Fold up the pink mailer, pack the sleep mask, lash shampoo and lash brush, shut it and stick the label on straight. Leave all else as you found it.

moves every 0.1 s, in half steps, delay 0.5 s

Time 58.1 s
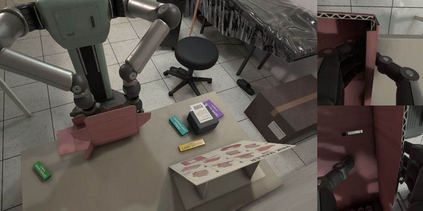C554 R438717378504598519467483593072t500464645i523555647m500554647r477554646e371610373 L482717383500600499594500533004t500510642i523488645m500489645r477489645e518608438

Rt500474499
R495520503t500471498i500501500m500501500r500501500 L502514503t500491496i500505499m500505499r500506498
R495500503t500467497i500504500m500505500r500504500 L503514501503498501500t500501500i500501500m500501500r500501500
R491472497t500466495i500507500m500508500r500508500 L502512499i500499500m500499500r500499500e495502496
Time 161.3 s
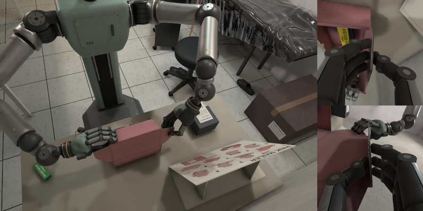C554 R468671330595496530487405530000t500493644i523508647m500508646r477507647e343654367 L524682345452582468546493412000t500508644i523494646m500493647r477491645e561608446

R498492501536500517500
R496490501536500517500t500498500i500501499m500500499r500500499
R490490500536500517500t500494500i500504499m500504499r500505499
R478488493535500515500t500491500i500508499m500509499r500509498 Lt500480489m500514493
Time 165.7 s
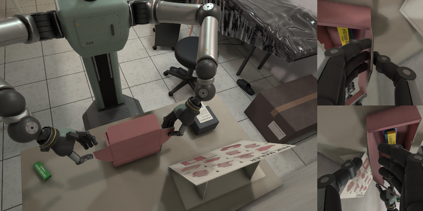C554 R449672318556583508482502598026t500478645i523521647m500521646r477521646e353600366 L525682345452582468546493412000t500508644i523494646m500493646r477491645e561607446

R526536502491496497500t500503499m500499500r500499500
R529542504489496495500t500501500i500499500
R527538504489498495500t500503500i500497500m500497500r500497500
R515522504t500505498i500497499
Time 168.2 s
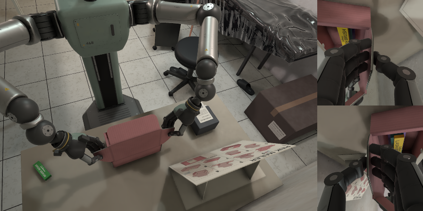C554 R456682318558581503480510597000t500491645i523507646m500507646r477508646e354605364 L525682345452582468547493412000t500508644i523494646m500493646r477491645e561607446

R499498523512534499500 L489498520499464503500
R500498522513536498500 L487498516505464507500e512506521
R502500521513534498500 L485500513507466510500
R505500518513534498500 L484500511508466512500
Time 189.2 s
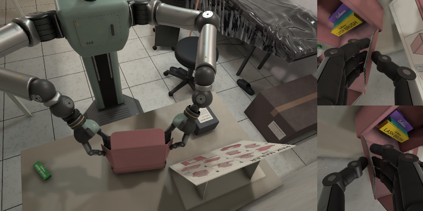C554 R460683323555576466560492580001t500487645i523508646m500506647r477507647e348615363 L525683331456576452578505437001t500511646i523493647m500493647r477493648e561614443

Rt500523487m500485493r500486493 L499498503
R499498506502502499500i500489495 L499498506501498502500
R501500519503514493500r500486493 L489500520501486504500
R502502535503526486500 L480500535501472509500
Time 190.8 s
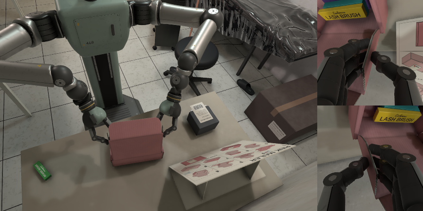C554 R462684334549569447584480551000t500491644i523506646m500505647r477505647e355616361 L516684346481572433598514487000t500508644i523493646m500493646r477494646e569618457

L483498514498482501500
hold
L498498501500500500500
hold
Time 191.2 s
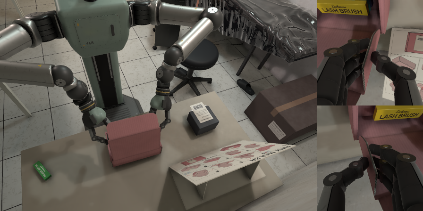C554 R462684334548569447584481550000t500490644i523506646m500505647r477505646e355615361 L511684352497570429598518513000t500508644i523493646m500493646r477494646e566615452

R501500504499500498500 L497500502497500499500
R497508514487500492500 L492508510486500497500
R494518523475500485500 L489518520472500495500
R492524527470498482500 L487524523466502492500
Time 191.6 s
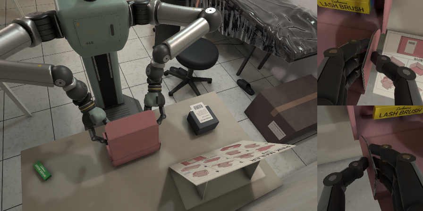C554 R462684334548569447584480551000t500490644i523506646m500505647r477504646e355615361 L509684354504569428595519524000t500508644i523493646m500493646r477494646e564614449

R495524528470498482500 L487524523467502491500
R497522524478496486500e451574517 L488522518474504494500e523574545
R496516515483496490500e456566518 L493518515482504495500e519566542
R499512513484494491500t500521488i500486493m500483491r500489494 L495514511485504496500i500515493r500512495
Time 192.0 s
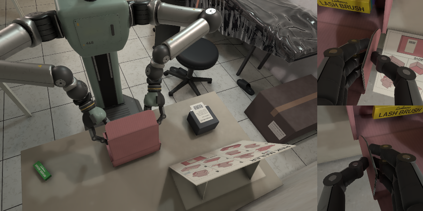C554 R462685335551564442583480552000t500490644i523506646m500505647r477504646e353619361 L508686355506564423595519523000t500508644i523493646m500493646r477494646e566618451

R498510511485494493500e487546509 L495514511485506496500e503546512
R495514511485494493500e499554506 L498518511484506494500e497556507
R493516507480494492500e509560503 L501520512482506491500e489564495
R493518507477492491500e515566504 L501522512480508489500e487568492
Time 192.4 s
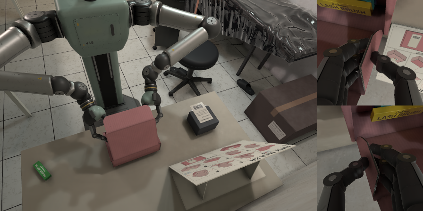C554 R460690340558546433580481556000t500490644i523507647m500505647r477503646e343634364 L506690359507546411597519518000t500508644i523492647m500493646r477495646e571633459

R493522507474492491500e512572511 L500526510478508489500e486572500
R493526507470490489500e505578518 L501532512474510486500e482578510
R494524509474492491500e499564520 L501530512475510485500t500478488r500514493e485566513
R495512506485496496500 L500520507
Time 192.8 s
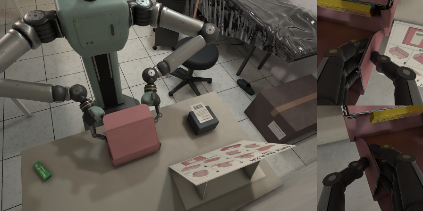C554 R460693341562536430578483561000t500490644i523507647m500505647r477503646e343644365 L506692360506535406598517513000t500508644i523492647m500493646r477494647e570644461

R499502503 L499510503496502498500
hold
hold
hold
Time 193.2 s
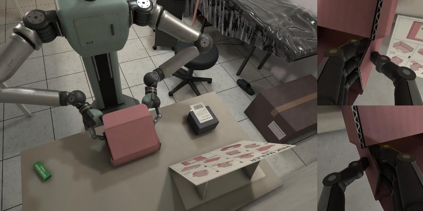C554 R458698343569516429573492568000t500490644i523507647m500505647r477504646e344659368 L506697363502516401600508504000t500508644i523493647m500493646r477493647e567658462

Rt500512495i500493497m500490495r500493497
R499498503t500501500i500499500m500499500r500499500
Rt500499500i500501500m500501500r500501500
hold
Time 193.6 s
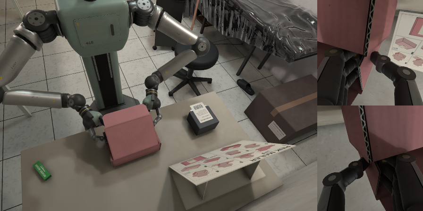C554 R457698343569514429572493569000t500490644i523507647m500505647r477505646e344660369 L506698363502513401600508503000t500508644i523493647m500493646r477493647e567659463

Rt500500499i500501499m500501499r500501499
Rt500500499
Rt500496500i500504500m500504500r500505500
Rt500491500i500509500m500510500r500510500
Rt500490500
Rt500491500
Rt500495501r500503501
Rt500501501
Rt500504500
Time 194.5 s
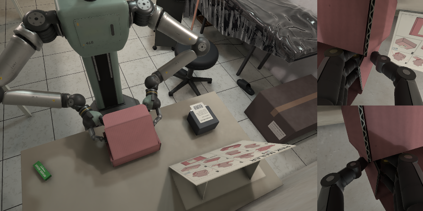C554 R457698343569514429572493569005t500486644i523510646m500509647r477509646e344660369 L506698363502513401600508503000t500508644i523493647m500493646r477493647e567660463

Lt500479489i500514493r500516492
Rt500503500
hold
hold
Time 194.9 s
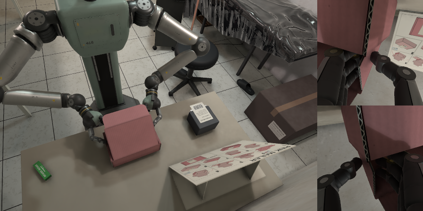C554 R458698343569514429572493569022t500477645i523517646m500517647r477517647e344660369 L506698363502513401600507503000t500508644i523493647m500493646r477493647e567660463

hold
R498498501
hold
R498496501
hold
R495496511500496500500
R487492531500492500500e469504519
R480490548499486498500e452502528
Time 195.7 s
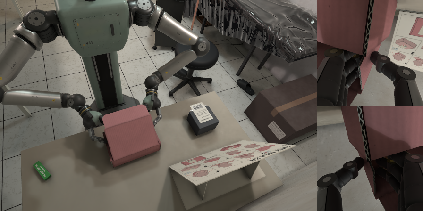C554 R457698343569514429572493569018t500481645i523517646m500517647r477517647e343660369 L506698363502513401600507503000t500508644i523493647m500493646r477493647e567660462

R472490551499482498500
R463492535500476500500t500497500i500503500m500503500r500503500
R445494508500472500500e403440559
R427494482499470498500
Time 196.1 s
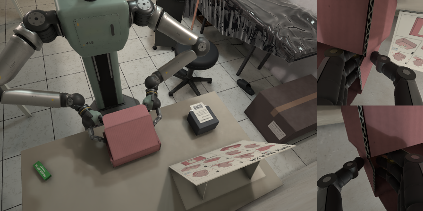C554 R456697346571514431570493571018t500481645i523517646m500517647r477517647e340660370 L506698363502513401600507503000t500508644i523493647m500493646r477493647e567660462

R411492466500466500500
R427486468506468498500
R461480478518474495500 L499504503
R493474493529482492500
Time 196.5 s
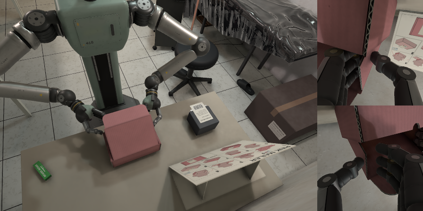C554 R448696353582514444557493582022t500480645i523519646m500519647r477519647e324653379 L506698363502513401600507503000t500508644i523493647m500493646r477493647e567659462

R504472499532488493500
R507472500533492495500t500498500i500502500m500502500r500502500
R507474500535494495500
R508474502537496497500
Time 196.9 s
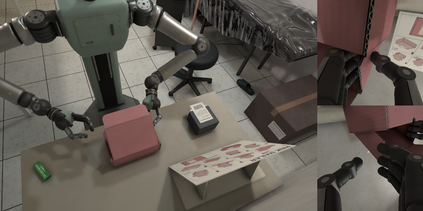C554 R434693347592514464537486592024t500478645i523520646m500520647r477520647e308640394 L506698363502513401600507503000t500508644i523493647m500493646r477493647e567659462

R510474500537498497500
R511476502537498497500
R511478502536500500500
R508482502529500500500
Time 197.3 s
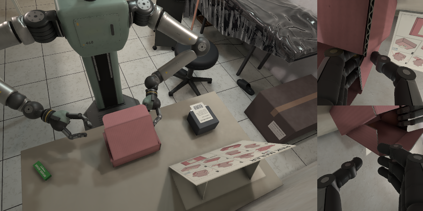C554 R435687347595518476530459586027t500477645i523521646m500521647r477521647e307638396 L506698363502513401600507503000t500508644i523493647m500493646r477493647e567659462

R504490502514500500500
Lt500480489i500514492r500517491
hold
hold
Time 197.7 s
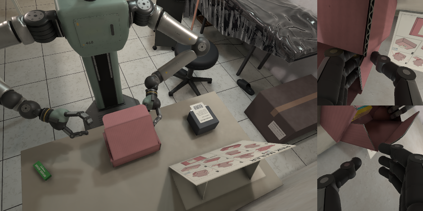C554 R437682347596522481528438573028t500476645i523522647m500522647r477522647e307636396 L506698363502513401600507503000t500508644i523493647m500493646r477493647e567659462

R504492502514500500500
R509484503532502500500
R511480502536502500500
R511480502534502501500t500499500i500502500m500502500r500502500
R513480501536504502500
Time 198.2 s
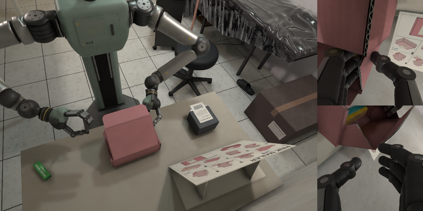C554 R438681347596523483528434569028t500476645i523522647m500522647r477522647e307636396 L506698363502513401600507503000t500508644i523493646m500493646r477493647e567659462

R514482503536504502500
R514482503537504501500t500499500
R514482503536504502500
R514484503537504504500e512488482
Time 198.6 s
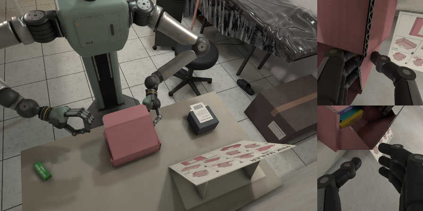C554 R439678347596526487529420553028t500476645i523522647m500522647r477522647e308635394 L506698363502513401600507503000t500508644i523493646m500493646r477493647e567660462

R515484504537506504500e512488482
R515484504536506502500e512490482
R515486504534506503500
R517484503535506505500
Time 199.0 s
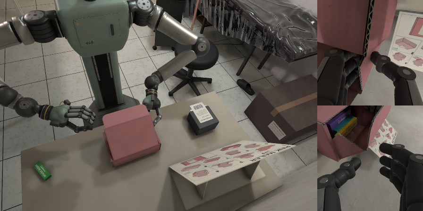C554 R443674348595531493532409525031t500475645i523524647m500524647r477523647e310634391 L506698363502513401600507503000t500508644i523493646m500493646r477493647e567660462

R519486504535506505500t500498500i500501500m500501500r500501500
R521488505535506505500t500497500i500502500m500502500r500503500
R521488505535506505500m500502500
R522490504536506507500
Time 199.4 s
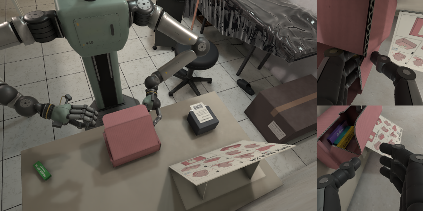C554 R446671348594534497534406501031t500475645i523524647m500524647r477523647e312632388 L506698363502513401600507503000t500508644i523493646m500493646r477493647e567660462

R525492505534508508500
R527492508532508507500
R530494508534508508500e527488472
R540500512533510506500e537490470
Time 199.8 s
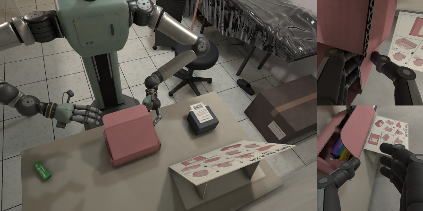C554 R450669349593538503537411474034t500473645i523525647m500525647r477525647e316630383 L506698363502513401600507503000t500508644i523493646m500493646r477493647e567660462

R552508515532514505500
R560514520532516505500 Lt500481490
R559514523531516503500
R537508516517510500500
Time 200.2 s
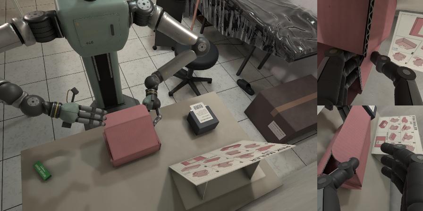C554 R455667350591541508540423450036t500472645i523526647m500526647r477526647e322628378 L506698363502513401600507503000t500508644i523493646m500493646r477493647e567660462

hold
R499498503500500500500
hold
R501502504502502499500
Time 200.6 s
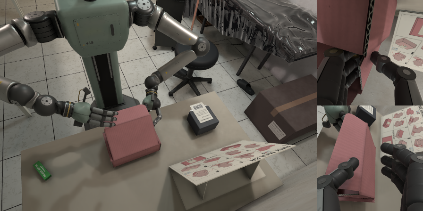C554 R469670354590543510535443426036t500472645i523526647m500526647r477526647e331629370 L506698363502513401600507503000t500508644i523493646m500493646r477493647e567660462

R503516512510508500500
R505530518518512502500 Lt500485493i500511494m500509496r500513493
R504536517524514503500 Lt500495498i500504498m500503499r500505498
R500534507527514504500 L499502503t500501500i500499500m500499500r500499500
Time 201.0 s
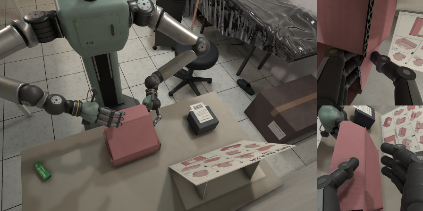C554 R470670355590542509534444424036t500472645i523526647m500526647r477526647e332629370 L506698363502513401600507503000t500508644i523493646m500493646r477493647e567660462

R498518504517510500500e502506499
Lt500501500i500499500m500499500
R498500501500500500500 L498498501r500500499
Lt500503500i500497500m500497500r500498500
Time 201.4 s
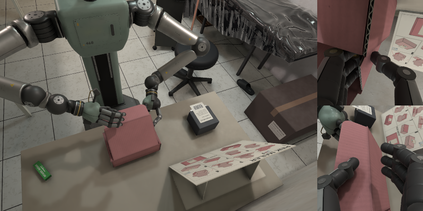C554 R471676357590542508528455415035t500472645i523526647m500526647r477526647e333633369 L506698363502513401600507503000t500508644i523493646m500493646r477493647e567660463

Rr500499499 Lt500507500i500493500m500494500r500492500
Lt500510500i500492500m500493500r500491500
Lt500507500r500494499
L499498503t500503500
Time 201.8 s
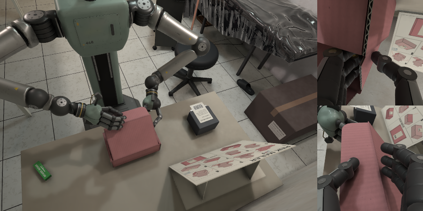C554 R471679357591542507525462411035t500473645i523526647m500526647r477527647e333633369 L506698363502514401600507503002t500510645i523492647m500491647r477491647e567659463

Lm500498500
Rr500499500
L499498506
L490494524500506500500e509506530
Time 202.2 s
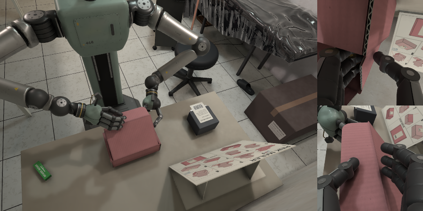C554 R471679357590542507525462411035t500472645i523526647m500526647r477527647e333633369 L506698363502514401600507503014t500517645i523485646m500485647r477484647e567659463

L482490544500512500500e513506551
Rr500498500 L486488553500518500500
L497490553497522499500t500502500i500497500m500498500r500498500e525468575
L525492551497528499500t500505500i500494500m500494500r500494500e528448612
L554494548498532501500t500502500i500498500m500498500r500498500e524430634
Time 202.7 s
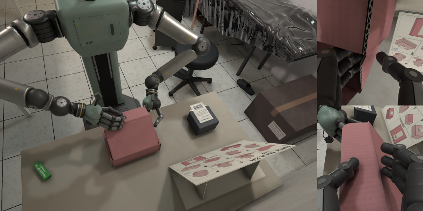C554 R471679357590542507525462411036t500472645i523526647m500526647r477526647e333633369 L505698365500514401600507501018t500519645i523483647m500483647r477483646e568660465

L576488537501534502500t500504500i500496500m500496500r500496500
L585482522507532503500t500506500i500494500m500494500r500494500
L570474496521522505500t500510500i500491500m500491500r500491500
L541468472532512507500t500511500i500489500m500490500r500490500
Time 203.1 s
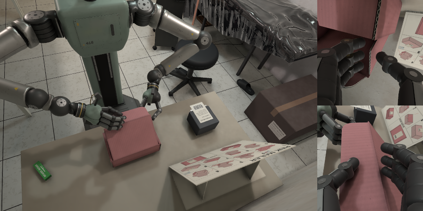C554 R471679357590542507525462411036t500472645i523526647m500526647r477526647e333633369 L504696375487513402599507487020t500520645i523482647m500482647r477482646e573653484

L522468465538502506500i500492500
L510472469539496504500
L502474474537492504500m500498500
L496478476536488502500
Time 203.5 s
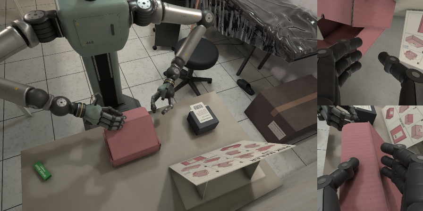C554 R471679357590542507525462411036t500472645i523526647m500526647r477526647e333633369 L519694381465517408593509466031t500525645i523476647m500476647r477476646e573639506

L493482478536486502500
L490480478536484502500
L488480479534482501500e502460421
L486484480534482501500
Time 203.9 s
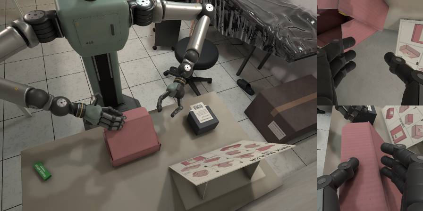C554 R471679357590542507525462411036t500472645i523526647m500526647r477526647e333633369 L524687374463541417593525471049t500534645i523467647m500468647r477468646e574635503

L484484480533480499500
L482484481533478499500
L482484481533478499500
L482484481530480499500
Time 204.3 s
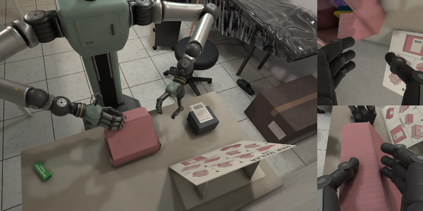C554 R471679357590542507525462411036t500472645i523526647m500526647r477526647e333633369 L523684369470559425594532487049t500534645i523467647m500467647r477467646e576628490

L488490489519486499500
Rr500499499
R501498504
hold
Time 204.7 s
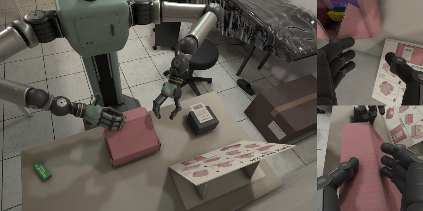C554 R471679357590542507525462411036t500472645i523526647m500526647r477526647e333633369 L520681365481576438594532510049t500534645i523467647m500467647r477467646e573618470

hold
Rr500499500 L489504456512504497500t500502500i500498500m500498500r500498500
L481508411524506493500t500505500i500495500m500495500r500495500e436466374
L470514392528506491500m500495500e411464355
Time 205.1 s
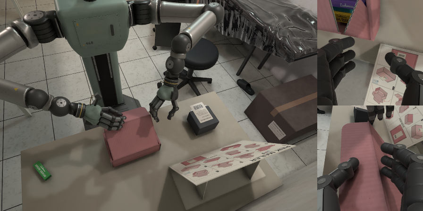C554 R471679357590542507525462411036t500472645i523526647m500526647r477526646e333633369 L518679363486583446593530522049t500534645i523467647m500467647r477467646e570615463

L465514396526506489500
L460514403522506490500
L457516408519506489500
Rr500499501 L457520420515506490500e367500402
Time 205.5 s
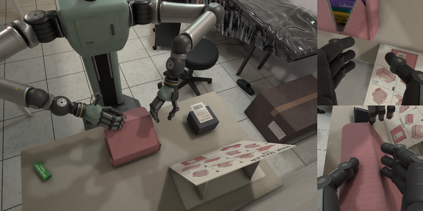C554 R471678358590542507525461411036t500472645i523526647m500526647r477526646e333633369 L516680357485586452594528521051t500535645i523466647m500467647r477466646e564611450

L463520431512506492500e368506421
L470528438509506492500
L479556456505504494500
L489576476502502496500
